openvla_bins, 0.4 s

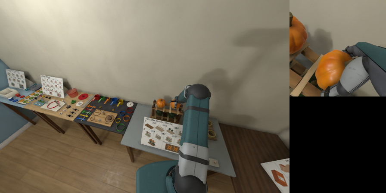R 322 83 1017, 1 70 72, 26 -69 67, 91, tips 15 -3 124, 21 106 122, 4 102 126. Base. Camera 1033, 0 -73 -68

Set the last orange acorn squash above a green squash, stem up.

130 138 141 124 126 127 202 128 128 128 128 128 128 128 128 128 128 128 128
